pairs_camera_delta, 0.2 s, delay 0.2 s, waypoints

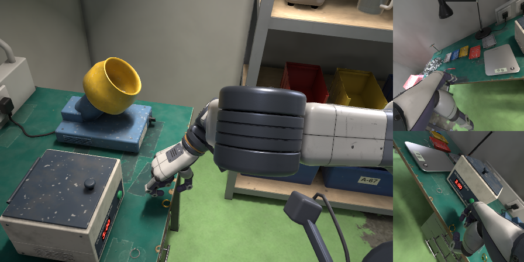R -62 148 784, -6 75 66, -95 16 -26, 17, tips 17 25 106, 17 69 107, 6 44 74, -10 40 66, -21 39 59. L 38 268 324, -6 75 66, 92 -21 33, 96, tips 15 12 123, 21 -106 124, 4 -106 125, -13 -107 122, -28 -104 102. Base. Camera 672, 6 -75 -66

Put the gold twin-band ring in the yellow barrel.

R: position x=-1 y=+2 z=+2 rotation rx=+0.1 ry=-0.1 rz=+0.1 grip=+1 thumb thumb_x=+0 thumb_y=+0 thumb_z=+0 index index_x=+0 index_y=+0 index_z=+0 middle middle_x=+0 middle_y=+0 middle_z=+1 ring ring_x=+0 ring_y=+0 ring_z=+0 little little_x=+0 little_y=+0 little_z=+0 | L: position x=+0 y=+1 z=+0 | base forward=+0 left=+0 turn_left=+0.0
